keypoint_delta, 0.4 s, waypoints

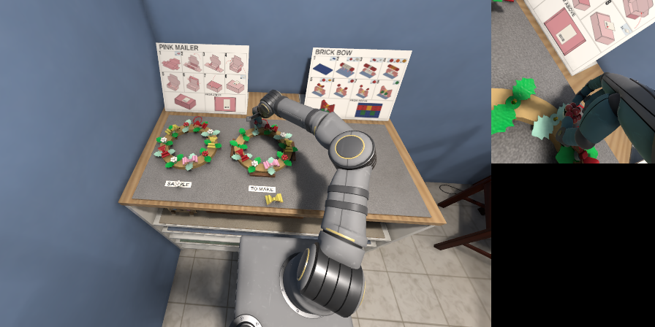R 49 588 633, -1 100 -1, -24 0 97, 12, tips 14 22 90, 15 56 92, 5 38 55. Base. Camera 1503, 0 81 58, 100 0 0

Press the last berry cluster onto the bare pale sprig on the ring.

R500515501497500512502500489t500502499i500497499m500500500 B500500500
